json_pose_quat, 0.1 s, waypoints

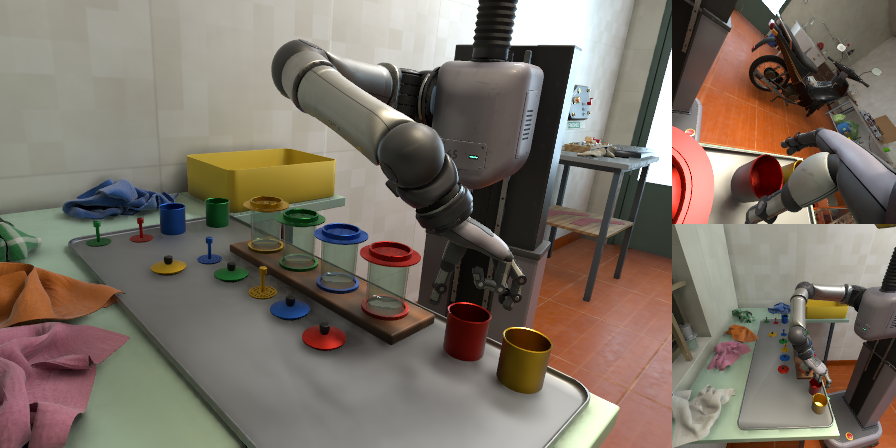R 390 135 79, 0 0 -100, -63 78 0, 77, tips 12 -6 105, 20 84 106, 6 84 105, -8 34 55. Base. Camera 910 288 327, -78 -55 -30, -59 81 6
{"arm": {"position": [0.390, 0.135, 0.079], "rotation": [0.001, 0.332, -0.943, -0.001], "gripper": 0.077, "thumb": [0.012, -0.006, 0.105], "index": [0.020, 0.084, 0.106], "middle": [0.006, 0.084, 0.105], "ring": [-0.008, 0.034, 0.055]}, "base": [0.000, 0.000, 0.000]}

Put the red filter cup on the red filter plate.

{"arm": {"position": [0.391, 0.136, 0.069], "gripper": 0.068, "thumb": [0.012, 0.002, 0.105], "index": [0.020, 0.076, 0.106], "middle": [0.006, 0.076, 0.105], "ring": [-0.008, 0.034, 0.054]}}
